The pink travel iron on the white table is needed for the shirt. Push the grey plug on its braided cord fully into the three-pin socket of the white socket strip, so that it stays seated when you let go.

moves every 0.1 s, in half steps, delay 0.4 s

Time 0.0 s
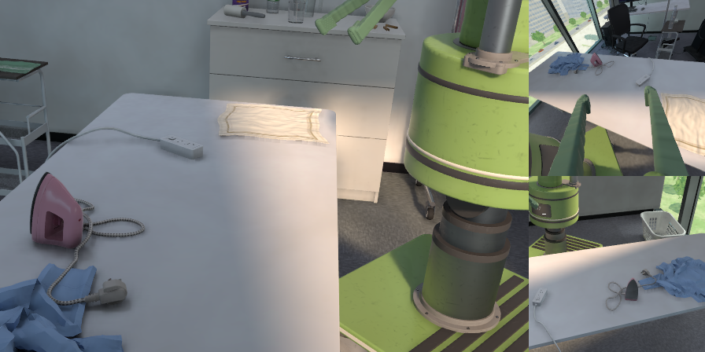C524 R541566598428561467463507593140e606425594

hold
R494504487498496500500
R482508467498488498500
R471514448497480494500
R466518433497474492500
R465518431498468490500
R466518435500466488500
R468516437504466487500
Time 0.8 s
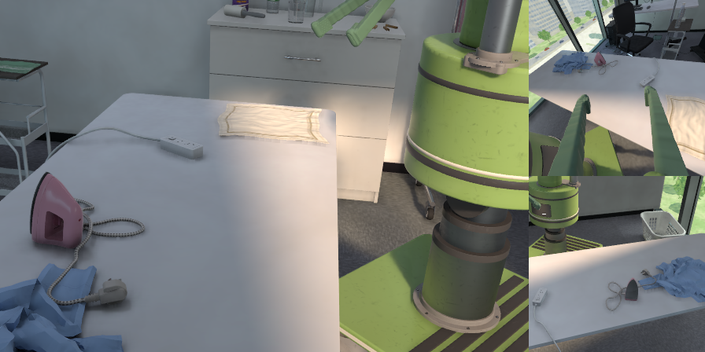C524 R539567594429561463460508591140e604425594

R471516442506466489500
R472516448508466488500
R473516450510466488500
R474514448512468488500
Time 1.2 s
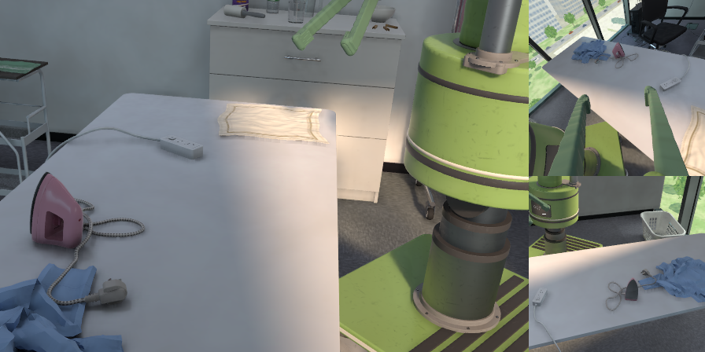C524 R531572578448566446438514577140e591427592

R474514448514468487500
R472516448514468489500
R470518446515470491500
R470516444517470493500
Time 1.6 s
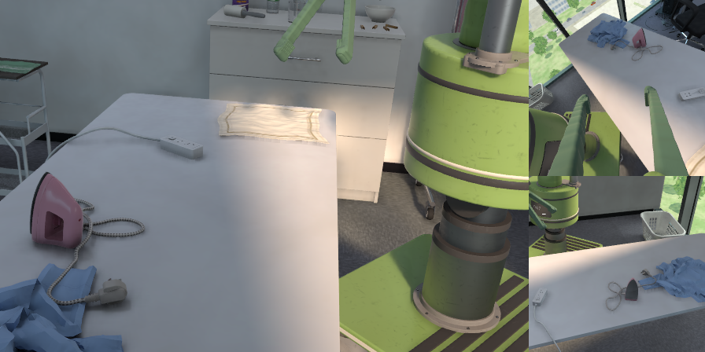C524 R525575567467573440423516561140e578427584

R470516444519470493500
R469518440519470495500
R465520439520470496500
R464520437522472498500
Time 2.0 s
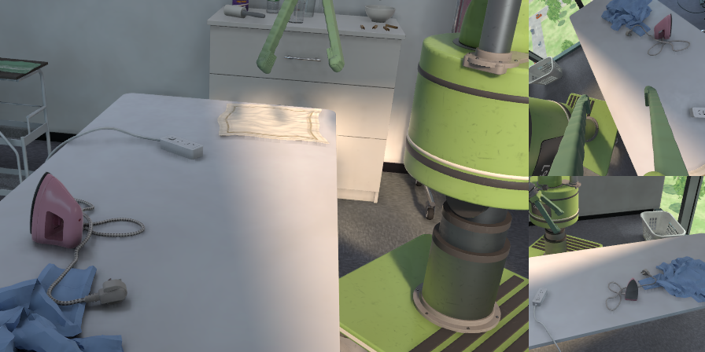C524 R518579554492583445410518540140e567427573

R462522434522472500500
R459524430523472502500
R456524426523474504500
R453526421524474508500
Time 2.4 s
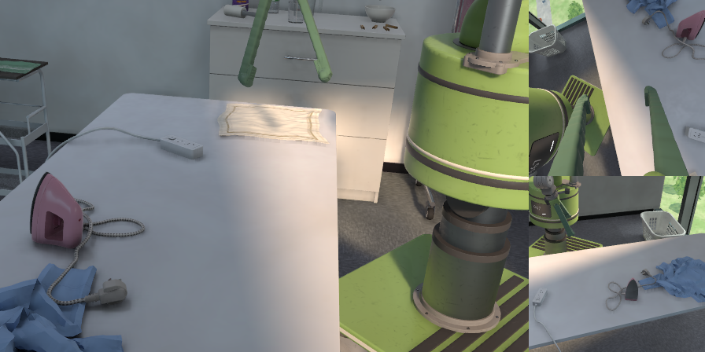C524 R511583540508591459404518521140e558428559

R449528418524476512460
R448530414523478514460
R446532412521480517460
R446532412518482519500
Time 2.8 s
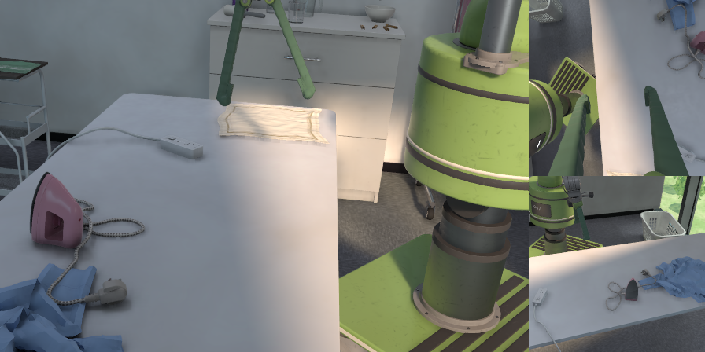C524 R503588527514596477401515505140e550431543

R446532412514484522460
R444534412510486523460
R446536412508488523460
R446538414506490523460
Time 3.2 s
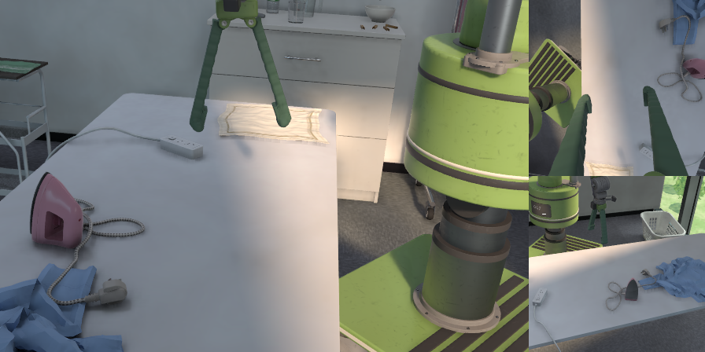C524 R491594508507600498401507489134e545437523

R444538414502492524460
R444540414500494522462
R445542416498494523500
R445544418494496521500
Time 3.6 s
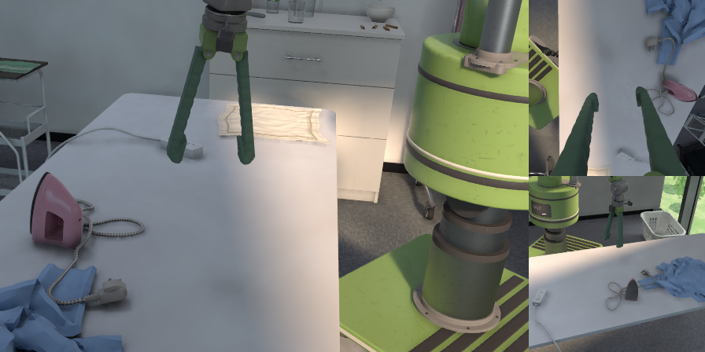C524 R478603485490599509403492477095e542446506

R445546418492496522500
R444552423491496520500
R446558426491498516500
R451560440490498514500
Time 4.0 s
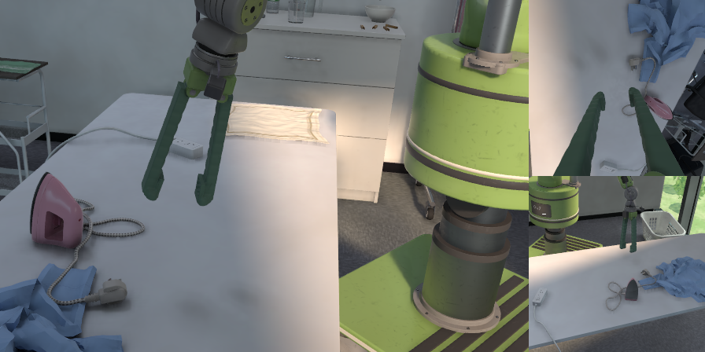C524 R465612466474596509407477472059e540457493

R458560457492498510500
R469550473495498507500
R478538488
R489524498
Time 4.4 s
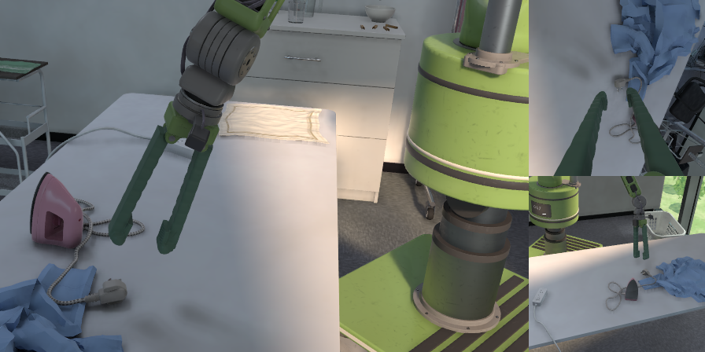C524 R454624448462593503411465472052e537472483

hold
R498502502498500500500
hold
hold
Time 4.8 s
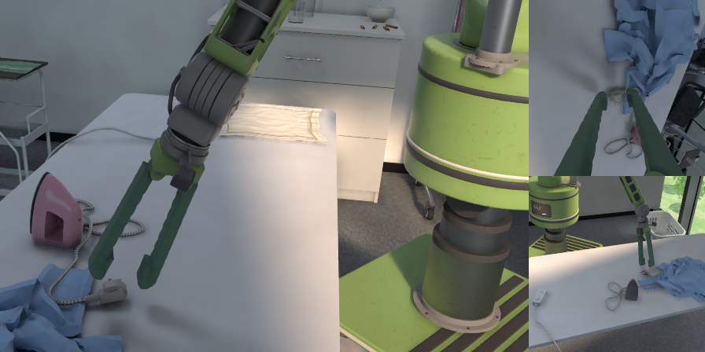C524 R448634443459591501412461472052e534485480

hold
hold
R496508503
R493518505
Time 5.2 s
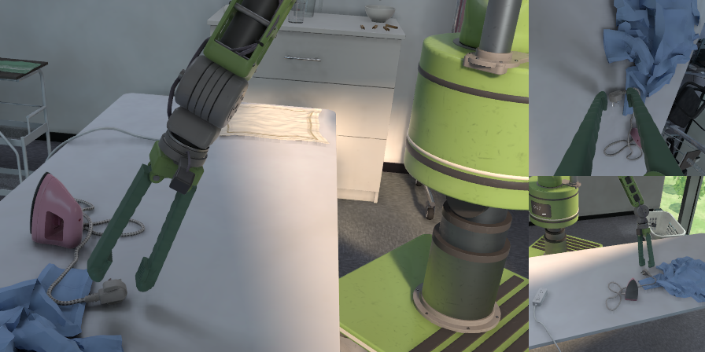C524 R448635443459591500413460472052e533486480

R491524506
R491524504
R490524502
R492522501
R494514501
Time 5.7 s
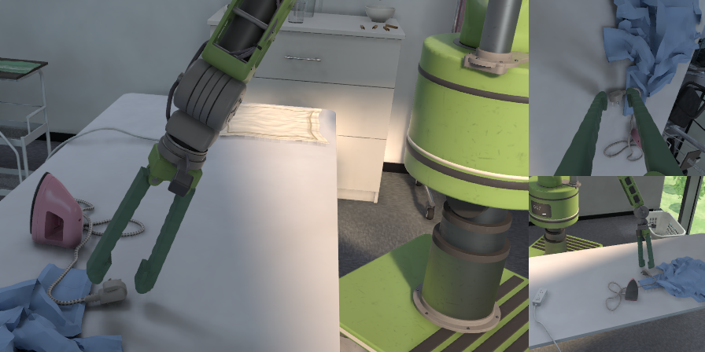C524 R448636443459591500413460472052e532488480

R496510501500500500460
R500504500500500500460
R504504501500500500460
hold
